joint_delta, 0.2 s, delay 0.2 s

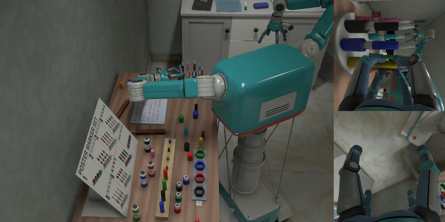R joints 138 91 -121 129 116 -78 -19, 341 -320 225, 0 0 -100, 31 95 0, 126, tips 0 -73 123, 72 0 123, 0 72 123, -72 0 123. L joints 56 68 -78 86 0 66 -75, 437 208 96, -13 -99 -9, 68 -15 71, 22, tips 0 18 123, 18 0 123, 0 -17 123, -17 0 122. Torso joints 348. Base. Camera -950 879 1259, 68 -28 -68, -41 -91 -4

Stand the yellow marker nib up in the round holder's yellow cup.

L521522480488517530498508t500503499i503500499m500495500r496500500 B500500500
